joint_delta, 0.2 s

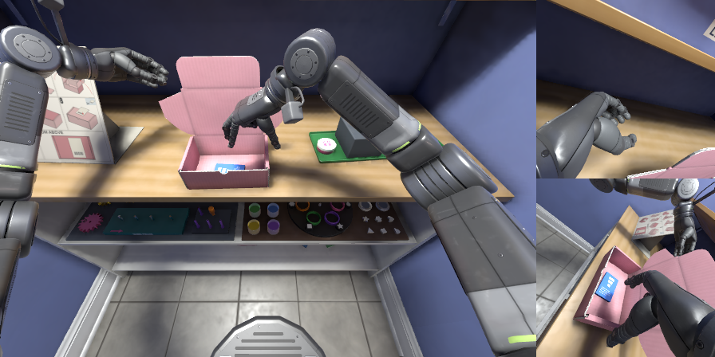R joints 89 16 -57 88 81 -81 -19, 533 38 964, 16 -2 -99, 14 99 0, 96, tips 15 -11 123, 24 103 125, 7 105 125, -10 41 66, -21 39 59. L joints 77 42 -27 71 80 -67 44, 688 281 1056, 20 -82 -54, -97 -23 0, 29, tips 15 -25 125, 21 -69 125, 4 -69 125, -12 -70 122, -27 -71 109. Torso joints 187. Base. Head 0 40. Camera 157 3 1266, 65 0 -76, 0 -100 0

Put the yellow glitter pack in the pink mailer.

R476601540560536474477500t500500500i500502499m500500500r500500500l500499500 L500501500500501500500501t500500500i500500500m500501500r500500500l500500500 B500500500
